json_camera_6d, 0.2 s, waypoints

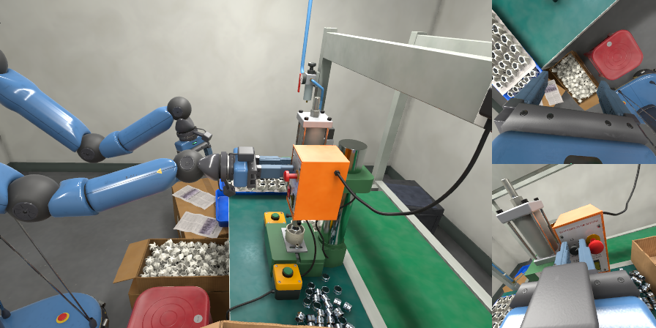R 94 7 662, 100 1 7, 5 57 -82, 21. L -162 20 998, 22 87 44, -71 45 -55, 94. Camera 1436, 4 -89 -46
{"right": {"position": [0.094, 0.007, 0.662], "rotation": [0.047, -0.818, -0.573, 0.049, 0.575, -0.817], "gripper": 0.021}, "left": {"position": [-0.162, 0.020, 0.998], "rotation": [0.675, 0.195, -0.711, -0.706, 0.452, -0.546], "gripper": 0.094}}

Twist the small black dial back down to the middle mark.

{"right": {"position": [0.093, 0.006, 0.663], "rotation": [0.037, -0.926, -0.377, 0.059, 0.378, -0.924], "gripper": 0.010}, "left": {"position": [-0.162, 0.020, 0.998], "rotation": [0.675, 0.194, -0.712, -0.706, 0.452, -0.546], "gripper": 0.094}}
